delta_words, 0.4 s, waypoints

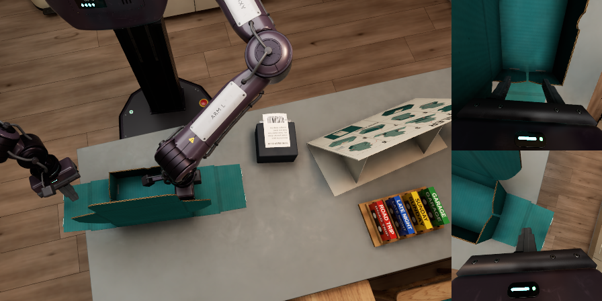R -436 982 199, 16 93 -33, -85 -4 -53, 0. L -110 990 226, 0 100 -1, -12 1 99, 67. Base. Camera 1075, 0 95 32, 100 0 0

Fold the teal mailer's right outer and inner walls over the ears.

R left 60 down 26 near 26 tipnear 2 cw 17 tipright 2 L right 1 down 10 away 3 tipaway 1 close 1 B500500500
